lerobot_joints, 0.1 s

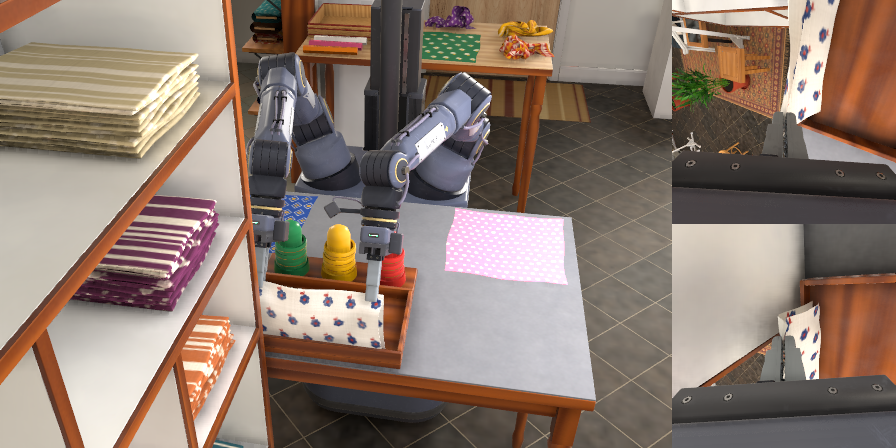R joints -19 53 -14 48 -16 51 104, 745 -129 145, 54 0 -84, -84 0 -54, 2. L joints -14 56 10 44 -42 57 -63, 745 82 144, 54 0 -84, -84 0 -54, 2. Torso joints 400. Base. Camera 1716 233 940, -82 -18 -55, -20 98 -2
{"right_j1.pos": -18.8, "right_j2.pos": 53.4, "right_j3.pos": -14.1, "right_j4.pos": 47.5, "right_j5.pos": -16.2, "right_j6.pos": 51.3, "right_j7.pos": 104.3, "right_grip.pos": 2, "left_j1.pos": -13.7, "left_j2.pos": 56.4, "left_j3.pos": 9.7, "left_j4.pos": 44.4, "left_j5.pos": -41.5, "left_j6.pos": 57.0, "left_j7.pos": -62.6, "left_grip.pos": 2, "t1.pos": 399.8, "forward.pos": 0.0, "left.pos": 0.0, "turn_left.pos": 0.0}

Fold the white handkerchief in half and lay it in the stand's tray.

{"right_j1.pos": -18.9, "right_j2.pos": 52.8, "right_j3.pos": -14.6, "right_j4.pos": 50.9, "right_j5.pos": -16.5, "right_j6.pos": 47.3, "right_j7.pos": 105.2, "right_grip.pos": 0, "left_j1.pos": -13.7, "left_j2.pos": 56.1, "left_j3.pos": 8.9, "left_j4.pos": 47.0, "left_j5.pos": -42.3, "left_j6.pos": 54.4, "left_j7.pos": -61.1, "left_grip.pos": 0, "t1.pos": 399.8, "forward.pos": 0.0, "left.pos": 0.0, "turn_left.pos": 0.0}
